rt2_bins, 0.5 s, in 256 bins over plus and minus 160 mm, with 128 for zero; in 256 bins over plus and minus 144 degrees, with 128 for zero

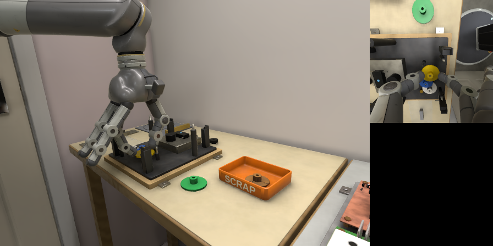R 475 -13 857, 0 0 -100, -96 28 0, 32, tips 0 -29 176, 30 122 159, 0 26 178, -30 122 159. Camera 138 -383 1028, 79 56 -25, 57 -82 -7

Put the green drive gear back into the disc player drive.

0 128 126 150 128 128 128 201 128 128 128 128 128 128 128 128 128 128 129 127
